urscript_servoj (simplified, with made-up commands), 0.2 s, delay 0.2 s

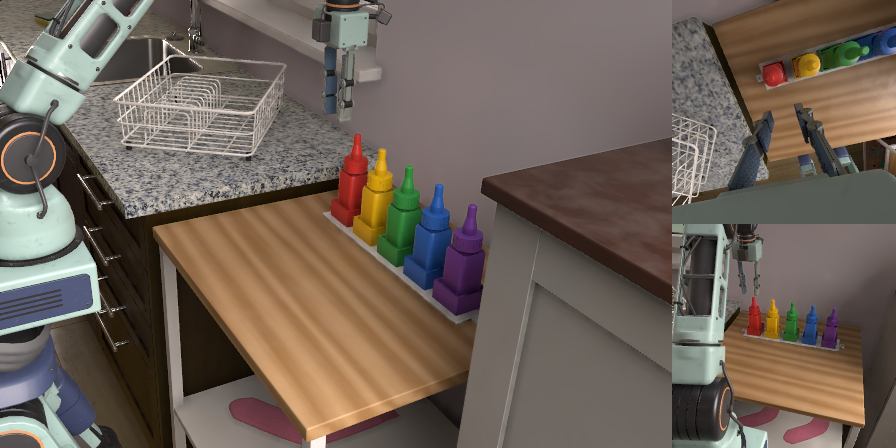R joints -12 38 0 64 0 78 13, 615 126 260, 0 0 -100, 0 -100 0, 39. Torso joints 401. Base. Camera -85 -1015 700, 47 75 -46, 86 -51 5
servoj([-0.2080, 0.6618, 0.0087, 1.1196, -0.0071, 1.3562, 0.2182])
rq_move(182)
set_torso([0.401])
set_base([0.000, 0.000, 0.0000])

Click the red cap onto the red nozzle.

servoj([-0.2081, 0.4371, 0.0093, 1.4687, -0.0082, 1.2380, 0.2212])
rq_move(72)
